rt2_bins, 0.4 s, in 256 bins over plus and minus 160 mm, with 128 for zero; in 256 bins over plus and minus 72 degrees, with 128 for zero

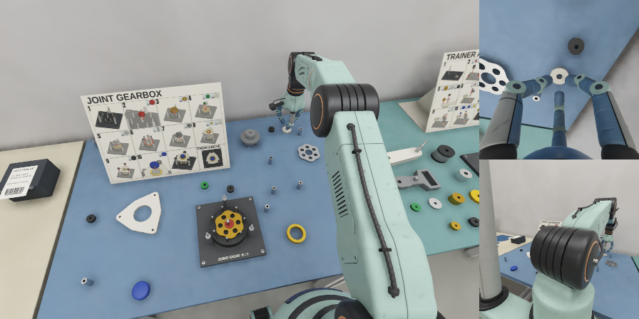R 673 -117 48, 0 0 -100, 98 -22 0, 24, tips 0 -20 147, 17 10 147, -17 10 147. Base. Camera 42 197 700, 59 -11 -80, -18 -98 0

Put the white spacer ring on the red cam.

0 128 128 128 128 128 128 172 128 115 131 141 136 131 115 135 131 128 128 128
